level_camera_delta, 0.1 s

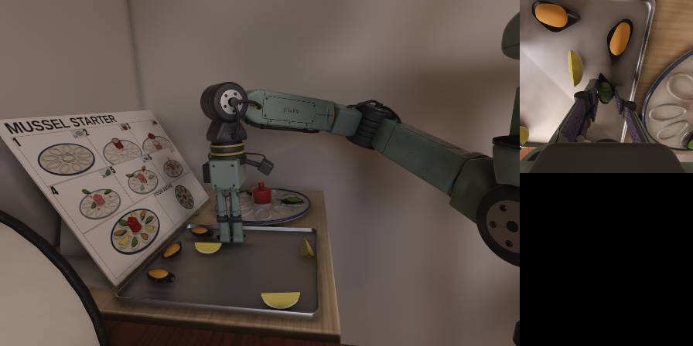R -65 243 527, 0 100 0, 11 0 99, 27. Base. Camera 270, -1 24 97, 100 5 0

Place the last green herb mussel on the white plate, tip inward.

R500493500500501500498 B500500500
